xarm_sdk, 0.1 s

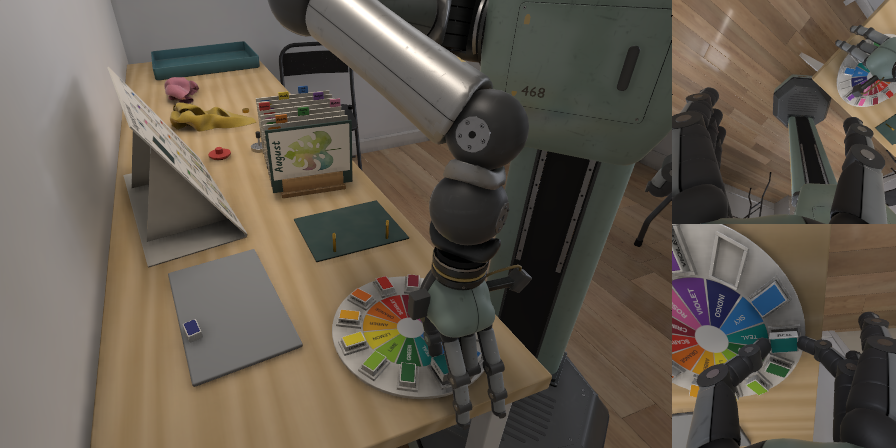R 498 -25 38, 1 0 -100, 59 81 1, 27, tips 0 -23 145, 23 82 144, 0 21 146, -23 78 145. L 443 200 319, 0 0 -100, 0 -100 0, 126, tips 0 76 145, 23 -74 147, 0 -74 147, -23 -74 147. Base. Camera 886 87 515, -68 -48 -56, -56 83 -3
right.set_servo_cartesian([497.6, -24.9, 38.0, 179.6, 0.3, 144.2])
right.set_gripper_position(179)
right.move_thumb(0.0, -22.8, 144.8)
right.move_index(23.0, 81.7, 143.8)
right.move_middle(0.0, 21.4, 146.3)
right.move_ring(-23.0, 77.6, 145.4)
left.set_servo_cartesian([442.9, 200.2, 319.0, 180.0, 0.1, 0.0])
left.set_gripper_position(850)
left.move_thumb(0.0, 75.7, 144.9)
left.move_index(23.0, -74.0, 146.6)
left.move_middle(0.0, -74.0, 146.6)
left.move_ring(-23.0, -74.0, 146.6)
base.move(0.0, 0.0, 0.0)

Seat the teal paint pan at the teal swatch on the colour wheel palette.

right.set_servo_cartesian([497.5, -24.4, 32.5, 179.6, 0.2, 144.2])
right.set_gripper_position(78)
right.move_thumb(0.0, -16.0, 142.8)
right.move_index(23.0, 81.4, 144.0)
right.move_middle(0.0, 12.5, 143.8)
right.move_ring(-23.0, 77.2, 145.5)
base.move(0.0, 0.1, 0.0)
